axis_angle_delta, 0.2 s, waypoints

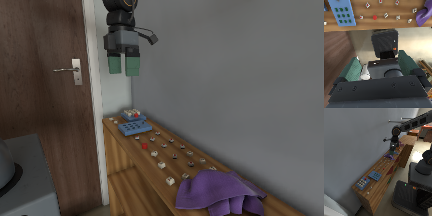R 404 67 287, 0 0 -100, 0 -100 0, 94. Base. Camera 164 -385 318, 63 72 -28, 75 -66 2

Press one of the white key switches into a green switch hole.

position: 0.0 0.0 0.0
base: 0.0 0.0 0.0
